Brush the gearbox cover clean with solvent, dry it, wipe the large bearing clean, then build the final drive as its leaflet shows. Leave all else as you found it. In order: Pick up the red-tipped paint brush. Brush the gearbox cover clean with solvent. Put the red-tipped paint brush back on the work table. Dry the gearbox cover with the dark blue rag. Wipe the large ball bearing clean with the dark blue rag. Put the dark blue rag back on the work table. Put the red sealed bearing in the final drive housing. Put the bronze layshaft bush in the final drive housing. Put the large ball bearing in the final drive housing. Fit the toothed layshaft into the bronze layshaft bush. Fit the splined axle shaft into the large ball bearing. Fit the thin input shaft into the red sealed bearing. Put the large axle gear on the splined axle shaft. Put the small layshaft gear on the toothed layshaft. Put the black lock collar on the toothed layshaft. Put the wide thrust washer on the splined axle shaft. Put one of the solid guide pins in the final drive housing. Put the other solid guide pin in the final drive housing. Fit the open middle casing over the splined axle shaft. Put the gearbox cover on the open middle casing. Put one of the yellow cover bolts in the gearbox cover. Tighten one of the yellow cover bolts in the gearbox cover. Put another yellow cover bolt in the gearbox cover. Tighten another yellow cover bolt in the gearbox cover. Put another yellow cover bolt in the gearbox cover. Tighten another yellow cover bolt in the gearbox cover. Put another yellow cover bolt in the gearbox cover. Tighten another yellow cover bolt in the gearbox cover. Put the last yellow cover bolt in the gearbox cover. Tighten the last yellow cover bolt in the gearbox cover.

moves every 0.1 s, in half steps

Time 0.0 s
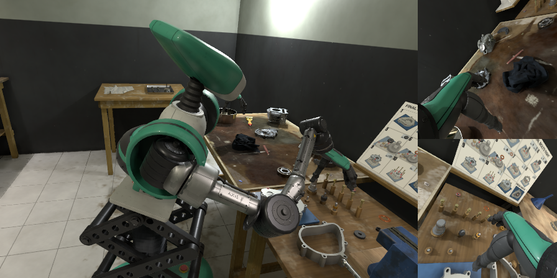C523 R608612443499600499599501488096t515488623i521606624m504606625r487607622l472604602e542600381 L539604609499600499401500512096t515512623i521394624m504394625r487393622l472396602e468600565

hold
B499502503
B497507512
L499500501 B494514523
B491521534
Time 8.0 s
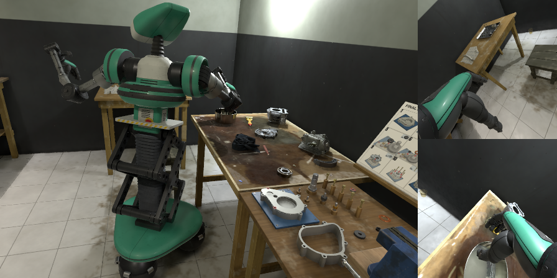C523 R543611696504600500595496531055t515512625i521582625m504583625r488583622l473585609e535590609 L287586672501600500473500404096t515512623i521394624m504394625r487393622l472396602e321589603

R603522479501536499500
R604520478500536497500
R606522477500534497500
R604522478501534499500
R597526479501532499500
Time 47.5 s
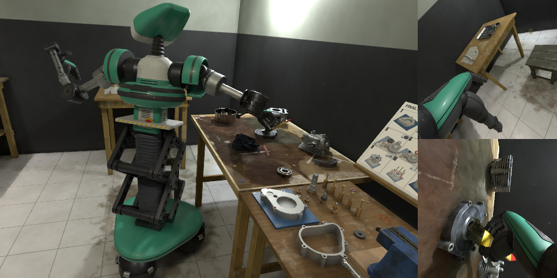C523 R601630615559567455560500580037t514520624i520571625m504572625r487566622l472567609e554571536 L287586672501600500473500404096t515512623i521394624m504394625r487393622l472396602e321589603

R565498452
R560496453
R553484457e480504472
R535468471e485498478
R497456494e492498488
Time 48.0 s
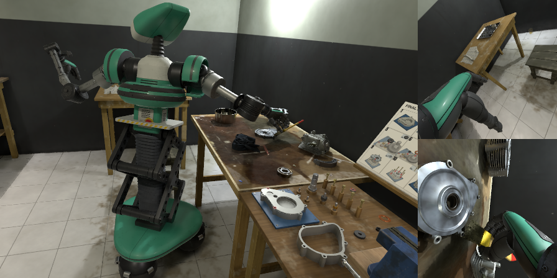C523 R613625605559567455560500580037t514520624i520571625m504572625r487566622l472567609e548574527 L287586672501600500473500404096t515512623i521394624m504394625r487393622l472396602e321589603

R457456512e499498499
R424472529e507496507
R402490538e516494521
R395498542e525490534
R398504539e533482545
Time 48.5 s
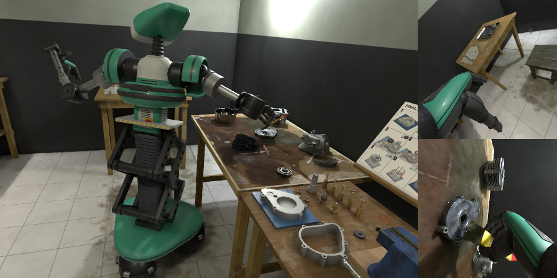C523 R591620613560567456560500580037t514520624i520571625m504572625r487566622l472567609e550573530 L287586672501600500473500404096t515512623i521394624m504394625r487393622l472396602e321589603

R409516534e538472554
R432530524
R473542506
R512544489
R543528469
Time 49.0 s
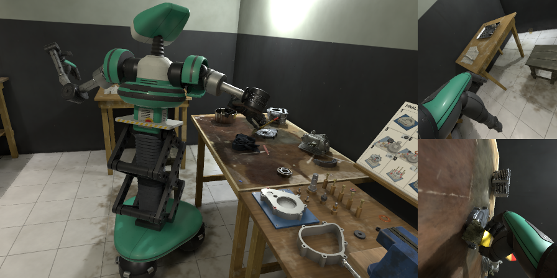C523 R583629615559567455560500580037t514520624i520571625m504572625r487566622l472567609e556569538 L287586672501600500473500404096t515512623i521394624m504394625r487393622l472396602e321589603

R557510456
R563502451t504539486i500477492r501498500e459518440
R565500449e463508447
R566498451e461514454
R563494453e461520460
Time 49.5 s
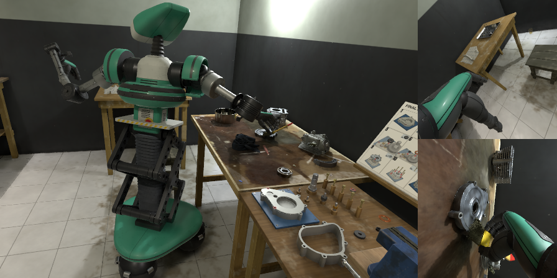C523 R600630602559567455560500580037t514520624i521571625m504572625r488566622l472567609e545574524 L287586672501600500473500404096t515512623i521394624m504394625r487393622l472396602e321589603

R553482460e460528468
R541470468e469522477
R524456481e484504485
R509456492500500497500e495496494
R501474499
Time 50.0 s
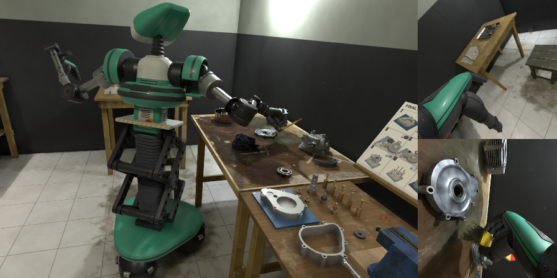C523 R607621597559567456560500580037t515520624i521571625m504572625r488566622l472567609e539577518 L287586672501600500473500404096t515512623i521394624m504394625r487393622l472396602e321589603

hold
R500498500
hold
R500490500
R500462500e496508501
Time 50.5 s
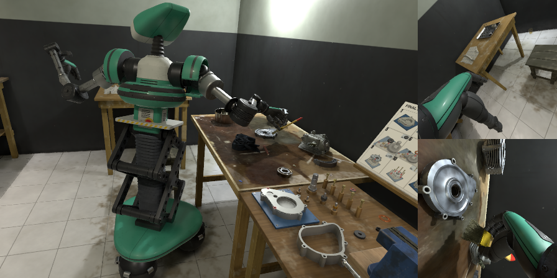C523 R607619597560567455560500580037t515520624i521571625m504572625r488566622l472567609e539577518 L287586672501600500473500404096t515512623i521394624m504394625r487393622l472396602e321589603

R491438508e494520505
R469430534500496500500
R445438561499494501500
R427464583499492501500
R416488595500492500500e566464567
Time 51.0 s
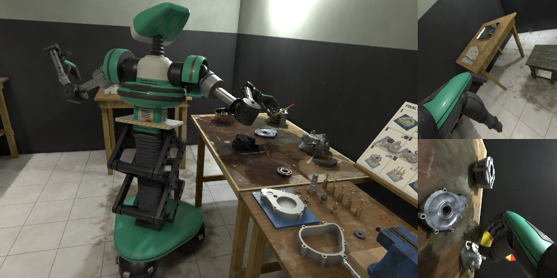C523 R595606611561567458556500583037t515520624i521571625m504572625r488566622l472567609e544578525 L287586672501600500473500404096t515512623i521394624m504394625r487393622l472396602e321589603

R413500601500490500500e574446584
R413500598500490500500e576422599
R418500591500490500500e568396614
R421500585500492503500e553372627
R425498581500492503500e529358642
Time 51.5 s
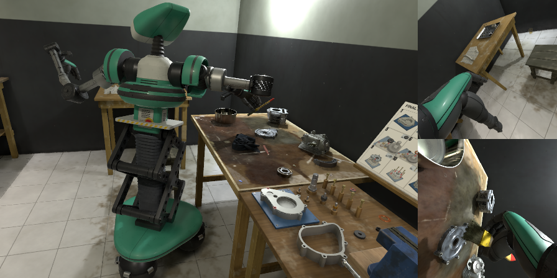C523 R573606635565567463549500587037t515520624i521571625m504572625r488566622l472567609e562554552 L287586672501600500473500404096t515512623i521394624m504394625r487393622l472396602e321589603

R427498583499492501500e503370649
R422498587500492500500
R415498594501490501500
R410498598501490501500
R409498599501490501500
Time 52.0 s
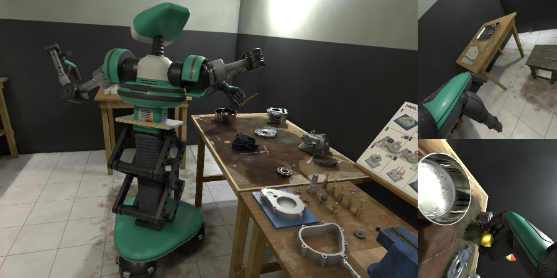C523 R552606659568566468543500590037t515520624i521571625m504572625r488566622l472567609e556530591 L287586672501600500473500404096t515512623i521394624m504394625r487393622l472396602e321589603

R415512594501490501500
R424534586501490501500e450522597
R445564561e459548577
R475592529500496500500
R498596507
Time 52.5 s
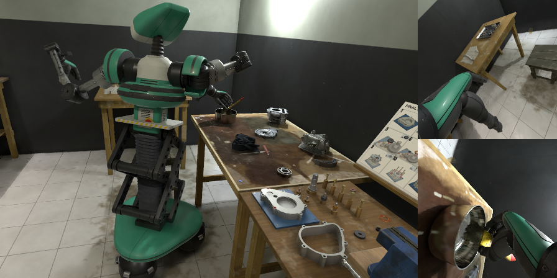C523 R538621675569566471538501593037t515520624i521571625m504572625r488566622l472567609e544536615 L287586672501600500473500404096t515512623i521394624m504394625r487393622l472396602e321589603

R506574497501498501500
R504544496
hold
R501504499
hold
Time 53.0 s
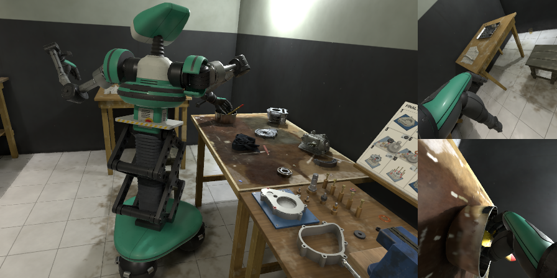C523 R538629675569567472537500593037t515520624i521571625m504572625r488566622l472567609e543542618 L287586672501600500473500404096t515512623i521394624m504394625r487393622l472396602e321589603

hold
hold
R499474501
R499446501
R499426499
